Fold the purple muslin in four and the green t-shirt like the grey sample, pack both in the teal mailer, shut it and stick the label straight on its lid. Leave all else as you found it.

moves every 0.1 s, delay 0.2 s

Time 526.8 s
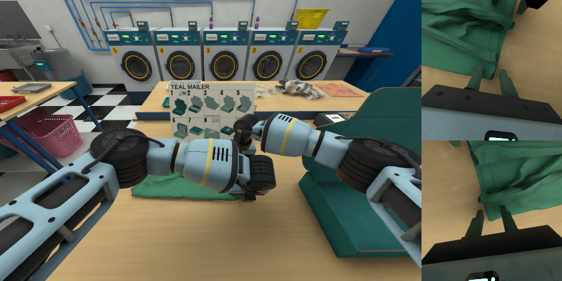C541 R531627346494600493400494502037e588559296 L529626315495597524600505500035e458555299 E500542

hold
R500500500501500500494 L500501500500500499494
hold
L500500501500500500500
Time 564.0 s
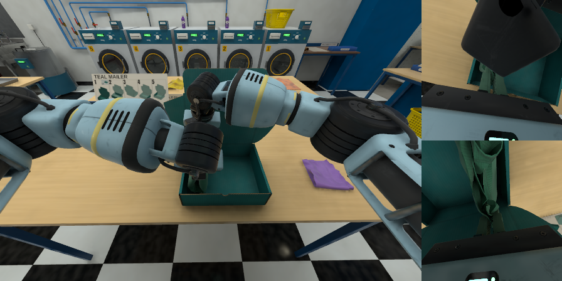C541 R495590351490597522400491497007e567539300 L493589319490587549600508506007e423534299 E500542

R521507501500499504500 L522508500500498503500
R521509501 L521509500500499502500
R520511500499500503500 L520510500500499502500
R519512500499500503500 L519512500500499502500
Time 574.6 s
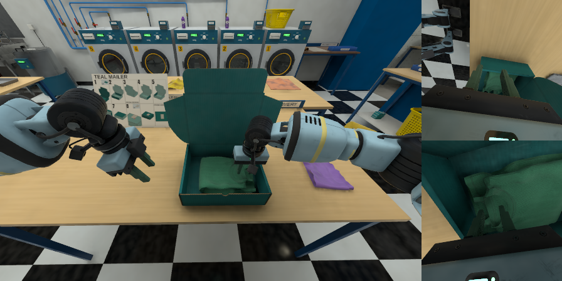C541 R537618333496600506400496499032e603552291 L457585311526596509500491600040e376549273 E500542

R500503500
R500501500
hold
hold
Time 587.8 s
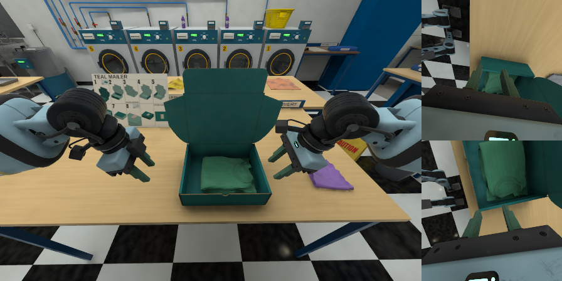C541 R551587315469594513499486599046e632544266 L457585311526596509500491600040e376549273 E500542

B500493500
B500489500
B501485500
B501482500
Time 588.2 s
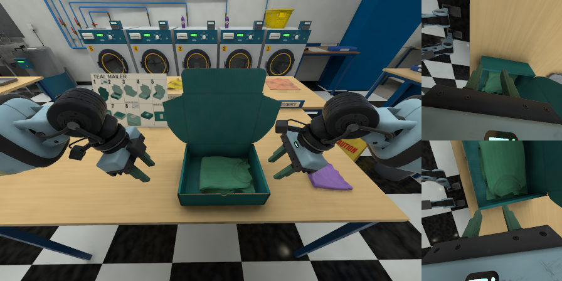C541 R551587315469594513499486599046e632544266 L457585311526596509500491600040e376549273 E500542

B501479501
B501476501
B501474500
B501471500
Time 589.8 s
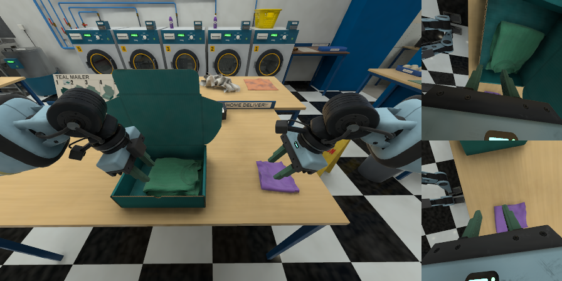C541 R551588314469594513499486599046e632544267 L457585311526596509500491600040e376549273 E500542

B501467500
B501469500
B501470500
B501473501
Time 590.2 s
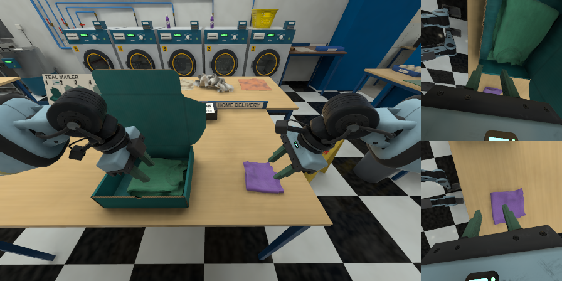C541 R551587314469594513499486599046e630544267 L457585311526596509500491600040e374549273 E500542

B501477501
B501480500
B501483500
B501486500
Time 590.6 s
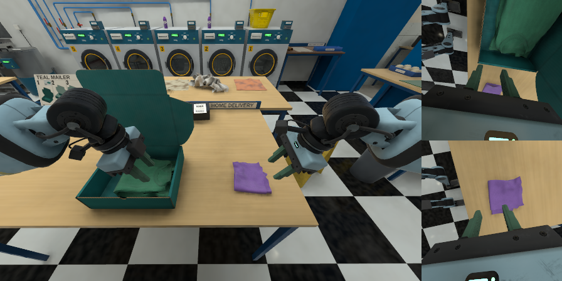C541 R551588314469594513499486599046e631544266 L457585311526596509500491600040e375549273 E500542

B500489500
B500493500
hold
hold
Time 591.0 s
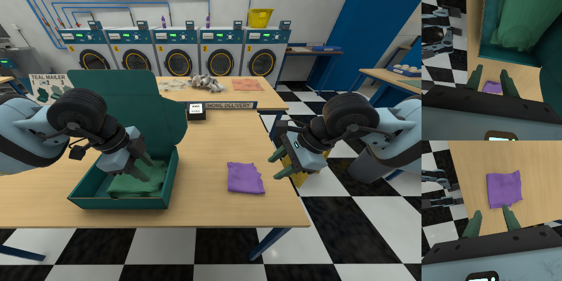C541 R551588314469594513499486599046e631544266 L457585311526596509500491600040e375549273 E500542

hold
hold
hold
hold
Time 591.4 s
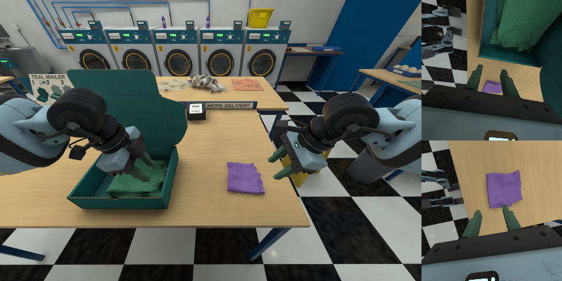C541 R551587314469594513499486599046e632544266 L457585311526596509500491600040e376549273 E500542

hold
R499503500 L510500501
R499506501 L520500503500501499500
R500509501500501501500 L527501504
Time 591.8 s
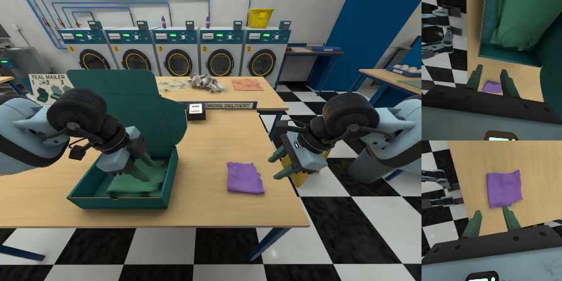C541 R551588314469594513499486599046e632544266 L458585311526596509500491600040e376549273 E500542

R500510502 L530502504500501498500
R499511502499501501500 L535503504501501498500
R498513502499501501497 L539505505501501498500
R498515502500502501500 L543507507500502497500
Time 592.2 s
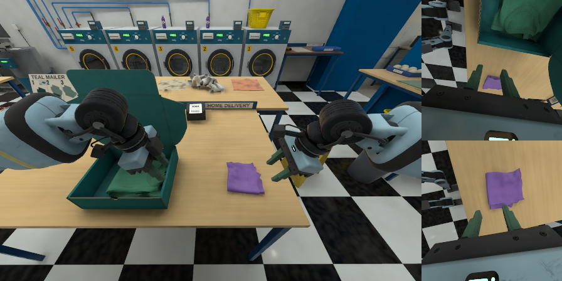C541 R550592315468594513500487599046e632546267 L472586313528596509502491600040e386551283 E500542

R498517502500502501500 L546509507500502497500e535504522
R498519502499502502500 L547511506501502497500
R498519503 L546512506501502497500
R498519502500502501500 L543516506500502497500
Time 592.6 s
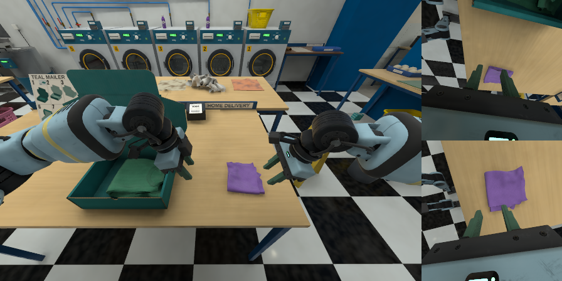C541 R550598316467594513503487599043e632548267 L489589315531595508504491599040e397553290 E500542

R497519502500502502500 L539518506501502498500
R497519502499502502500 L535523505501502498500
R498518503499502501497 L531526505
R498516502 L525529504500501499500
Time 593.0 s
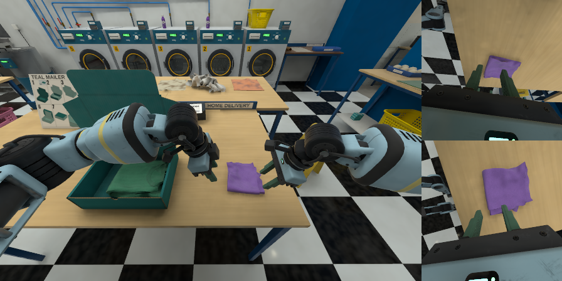C541 R549607317465593513506488599043e631552267 L507596318535594507507490599040e413557296 E500542

R498514501500501501500 L521527504
R499512501e500502500 L517525503500501499500
R499510502500501501500 L513523502
R499508502500501501500 L510520502
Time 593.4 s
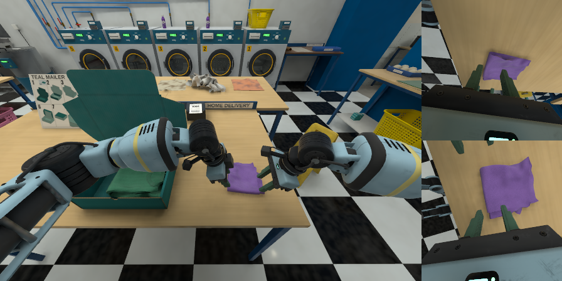C541 R548614318465593513508489599040e630555268 L518608320536593506508490599040e423563298 E500542

R499507501 L508516501501501500500
L504510501
hold
L500500500
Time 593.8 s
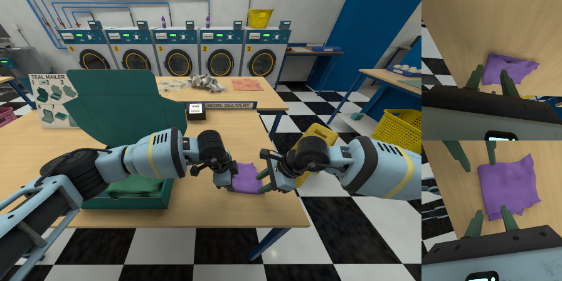C541 R548617318464592513509489599040e630556268 L522616320536593506509490599040e427568298 E500542

hold
R500501500
R500503500 L500502500
R499506499 L500505500
R499509499499500501500 L500509500499500499500
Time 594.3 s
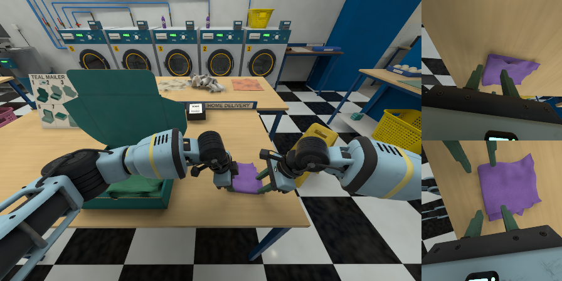C541 R548617318464592513509489599040e630556268 L522616320536593507509489599040e428568297 E500542

R499511499 L501512500
R498512498500500501500 L501513500
R498512498500500501500 L501512500500500499500
R499510499 L500510500
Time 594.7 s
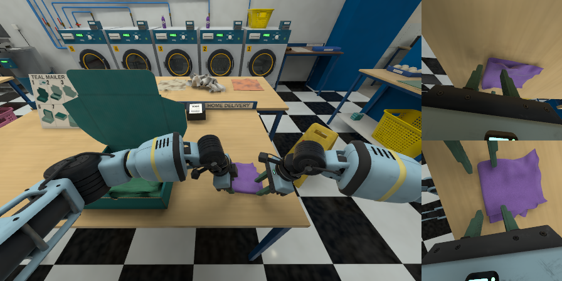C541 R547621318463592512509490599040e630558268 L522621321537593506509490599040e428570297 E500542

R499507499 L499507500
R499504499 L500503500
R500501500 L500501500
hold
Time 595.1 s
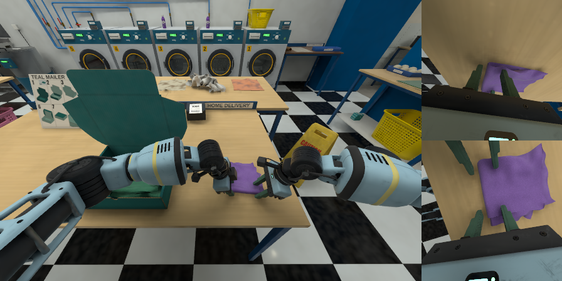C541 R546625317462592512509491599040e629560268 L522624321538592506509490599040e428573296 E500542

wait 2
R500501500 L500501501
hold
R500501501 L500501500
L500501500
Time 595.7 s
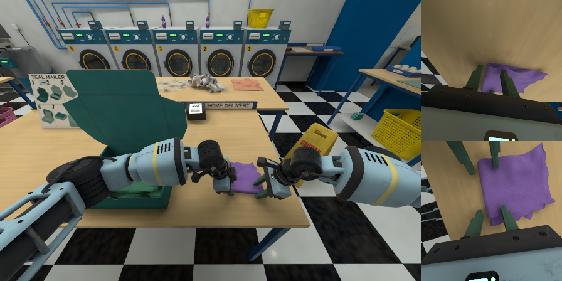C541 R547626317462592512509490599040e629561268 L522625321538592506509490599040e428573296 E500542

R500501500 L500502500
R500501500 L500502501
hold
R500501501
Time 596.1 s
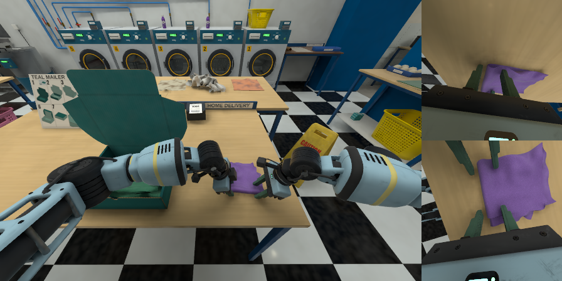C541 R547626317462592512509490599040e629561268 L522625321538592506509490599040e428573296 E500542

hold
R500500500
hold
R500500500500501500495 L500501501500500499495
R500501502 L501501502
R500501503501500500491 L501500503501500500490
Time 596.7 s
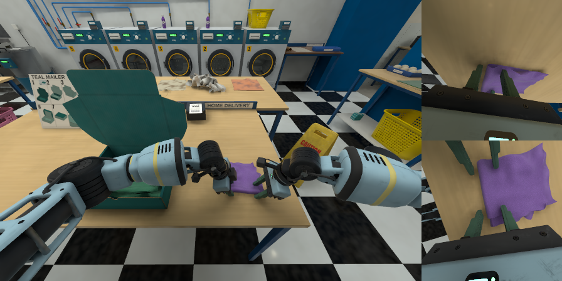C541 R547626317462592512509490599040e629561268 L522625321538592505509490599040e428573296 E500542

R500501503502500500500 L501500503502500500500
R501501503502500500493 L500500503503500500494
R501500502502500500500 L500500503
R500500503503500500496 L500500503502500499495
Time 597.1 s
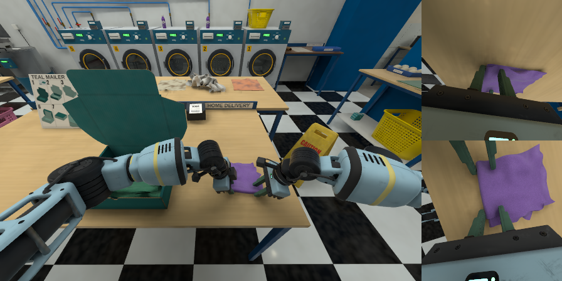C541 R547626318462592514510489599030e629561268 L522625322539592506509489599030e428573296 E500542

R500500503503500500500 L501500503503500499500
R500500503503500500494 L500500503503500500495
R500500503504500500500 L500500503504500500500
R500500503504500500496 L500501503505500500494
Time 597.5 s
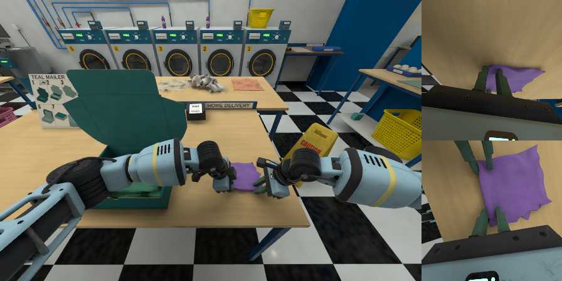C541 R547626320462591517510485598019e629561267 L522625323539591510509485598019e427573296 E500542

R500500503505500500500 L500501503505500500500
R500500502505500499500 L500502502504499500500
hold
L499501501501500500500
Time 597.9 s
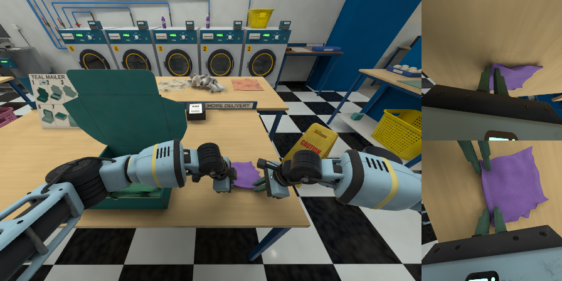C541 R547626321462590524509478597011e630562266 L523625324540590517509478597010e427573296 E500542

R500500501500500500496 L499501501
L499501501500500500495
R500500501500500500490 L499501500500500500495
L499502500
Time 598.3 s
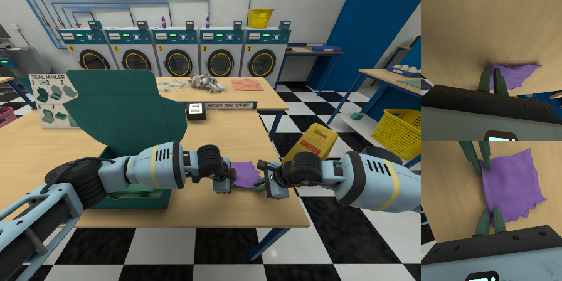C541 R547626321463589525509477597011e630562266 L523625324540590519509476597010e426573296 E500542

hold
hold
L499503500499500501490
R501498500 L499501500
R501495501 L499498501
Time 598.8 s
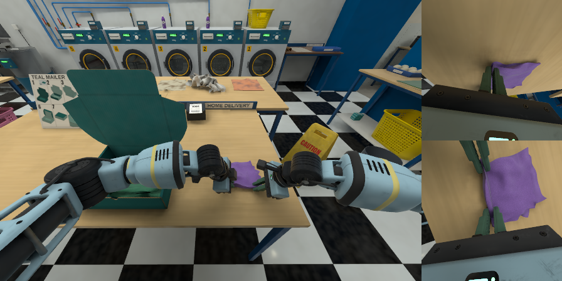C541 R547626321463589525509477597010e630562267 L523624325540589519509476597005e426573296 E500542

R501490502 L499494501
R500486502 L499489502
R500483503 L499484503
R501480505 L499479505
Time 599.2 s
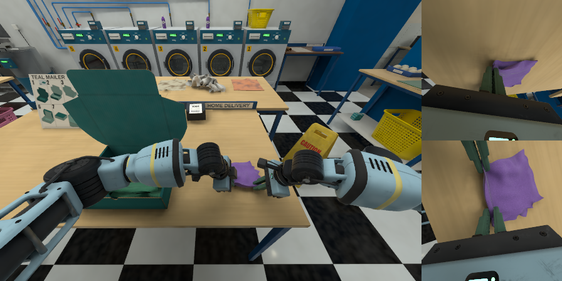C541 R547624322463589525509477597010e630561266 L523622325540590519509476597003e426572296 E500542

R501483505 L500482505
R501492502
hold
L499500500
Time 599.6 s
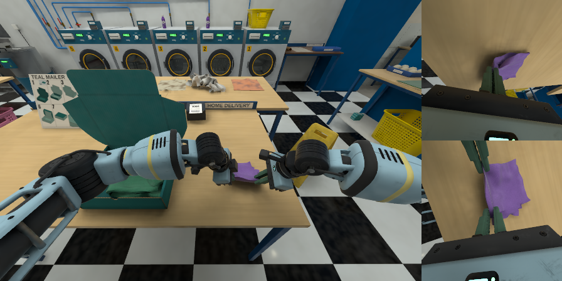C541 R547616323463589525509477597010e630558267 L523615327540590518509476597002e427568297 E500542

hold
R500498502 L499498502
R500495504 L499495504
R500492505 L499492505
R500491505 L500490506499499500500
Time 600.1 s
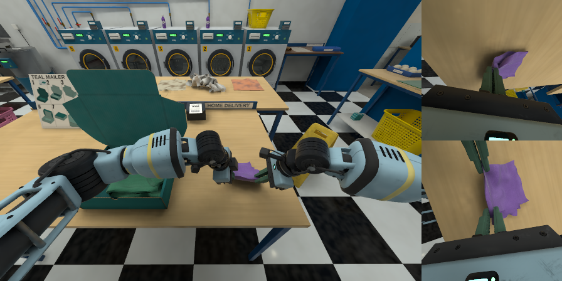C541 R547615324463589525509477597010e630558267 L523614327540590518509477597002e427567298 E500542

R500489506499500500500 L500489507
R500488507e499490504 L500488507
R500486507e497490505 L499486508500500501500
R499483507499500500500 L499483508499500501500
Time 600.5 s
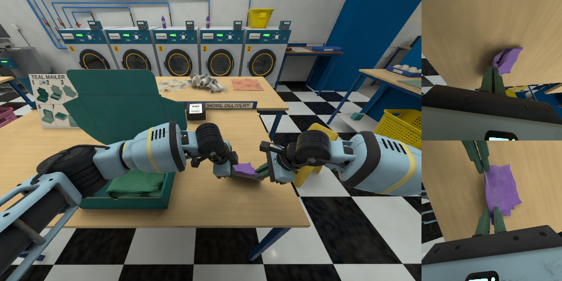C541 R547611326463590524509478597010e629556268 L523610330540590517508477597002e427566298 E500542

R499481507 L500481506
R499479506 L499480505499500500500
R497477506499499500500 L497477504499499500500
R494474505499498500500 L495473503
